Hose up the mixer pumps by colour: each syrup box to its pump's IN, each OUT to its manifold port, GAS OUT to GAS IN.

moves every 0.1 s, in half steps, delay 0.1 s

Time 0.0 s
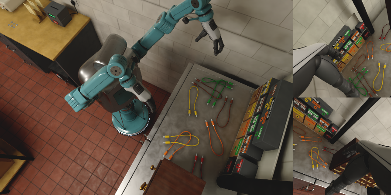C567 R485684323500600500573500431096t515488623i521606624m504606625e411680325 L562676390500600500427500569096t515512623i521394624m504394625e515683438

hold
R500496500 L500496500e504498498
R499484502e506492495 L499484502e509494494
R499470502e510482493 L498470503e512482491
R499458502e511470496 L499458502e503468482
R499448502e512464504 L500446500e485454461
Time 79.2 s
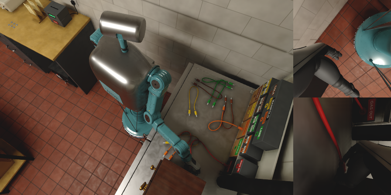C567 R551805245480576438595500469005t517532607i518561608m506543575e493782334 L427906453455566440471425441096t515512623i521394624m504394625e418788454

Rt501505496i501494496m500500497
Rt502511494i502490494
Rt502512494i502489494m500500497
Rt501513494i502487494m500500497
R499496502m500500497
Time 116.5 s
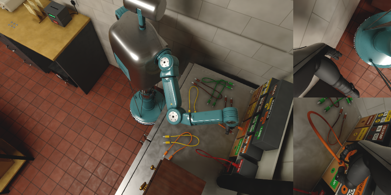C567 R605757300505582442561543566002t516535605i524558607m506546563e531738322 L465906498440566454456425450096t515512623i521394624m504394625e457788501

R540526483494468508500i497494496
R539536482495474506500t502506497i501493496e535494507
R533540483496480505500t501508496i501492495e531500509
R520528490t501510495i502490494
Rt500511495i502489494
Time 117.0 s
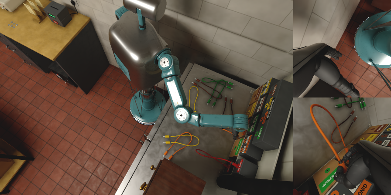C567 R614765295513580441542549576004t519534606i518559607m506546563e538736322 L465906498440566454456425450096t515512623i521394624m504394625e458788501

Rt500510496i502490495
R498498499500500500500t500505498i501494497
hold
hold
hold
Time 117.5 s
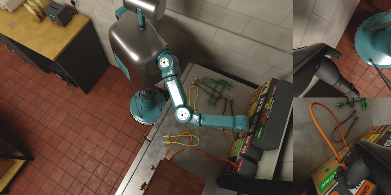C567 R615766295514580441540550577004t519534606i518559607m506546563e539736323 L465906498440566454456425450096t515512623i521394624m504394625e458788501

hold
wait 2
R507500498
R513500492
R514500491499500502500
R514500491
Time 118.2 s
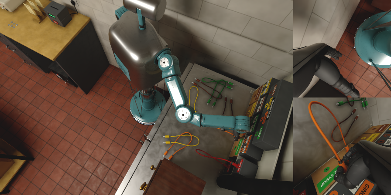C567 R617766294513580441541550577004t519534606i518559607m506546563e541734323 L465906498440566454456425450096t515512623i521394624m504394625e458788501

R514500491
R515500494
R512500494
R512500494
R509500494
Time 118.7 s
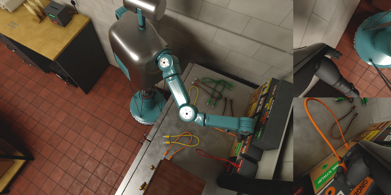C567 R620766291513580441540550576004t519534606i518559607m506546563e545732324 L465906498440566454456425450096t515512623i521394624m504394625e458788501

R508500496
Rt500507497i502492496
R505500496t500509497i502491495
Rt500510496i502490494
Rt500511495i502488493
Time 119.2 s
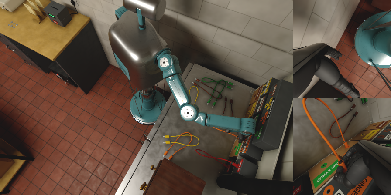C567 R621766291513580441540550576004t519534606i519559607m506546563e545732324 L465906498440566454456425450096t515512623i521394624m504394625e458788501

Rt500513494i502487492
R505500496t500516492i502484490
R508498496t501521488i503480486
R512498494t501521487i503479485
R517498490t502522487i504478485
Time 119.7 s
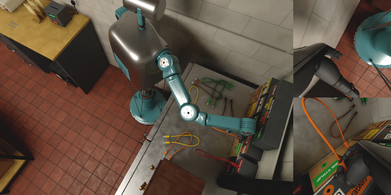C567 R621766291513580441540550576003t519535605i519559607m506546563e546731324 L465906498440566454456425450096t515512623i521394624m504394625e458788501

R518496489i505478484
R520494490
R523494490t502522486i505478485
R524494488
R524494488
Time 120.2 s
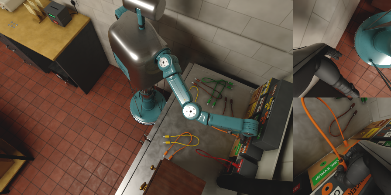C567 R623766289512580441540551577002t520536605i518560607m506546563e549729325 L465906498441566454456425450096t515512623i521394624m504394625e458788501

R522494491
hold
hold
hold
hold
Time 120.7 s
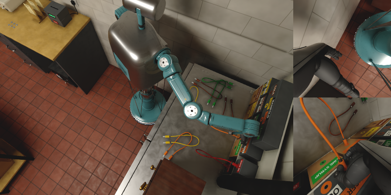C567 R624766289512580441539551577001t520537605i519560608m506546563e550728325 L465906498441566454456425450096t515512623i521394624m504394625e458788501

hold
R510498497500500500500t500516491i503482489
R503500500t500506497i501493497
R500500500t500499500i500500501
R502500501t500499500i499501500
R500490507t500499500i499502500
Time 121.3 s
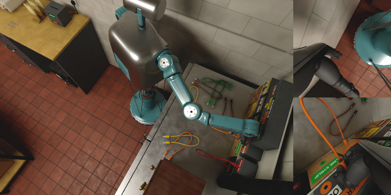C567 R624766289513580441539551577004t520534605i518561609m506546563e549729325 L465906498440566454456425450096t515512623i521394624m504394625e458788501

R494478518t500498501i500502499
R484466531t499495500i500505499m500499502
R477462537t498493501m500499505
R482474524i499504500m500500506
Rt498497500m500500506
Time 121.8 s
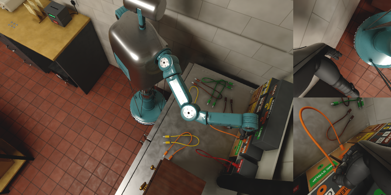C567 R620758296513580441539551577013t519528606i518567608m506545567e546731324 L465906498440566454456425450096t515512623i521394624m504394625e458788501

R500502500m500500506
Rt499499500m500499505
R500498507t499497500i499503500
R493490535505500494500t499491501i499508500
R489488567507498488500t498487505i498513504m500500501
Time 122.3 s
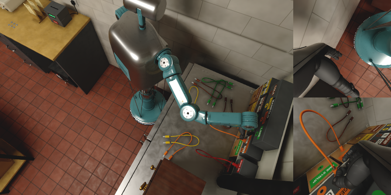C567 R620758299514580442540549577019t517523606i517571608m506544574e544732324 L465906498440566454456425450096t515512623i521394624m504394625e458788501

R495496589509498484500t497485512i498516513e468534499
R505510599512500484500t498487514i499510513e474530501
R512520604511500486500i500505508
R516526605511498486500i500502503
R517528603510498487500t499499501i500502501
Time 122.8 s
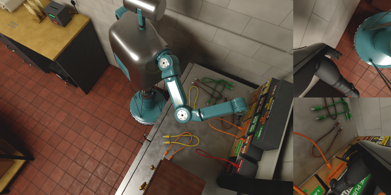C567 R622760325526582448545537581045t515506621i515587622m506544574e538741324 L465906498440566454456425450096t515512623i521394624m504394625e457788501

R518530602510498487500t501500500
R521532601510498487500
R522534600510498487500
R521536598510498487500
R521538598510498487500t499500500
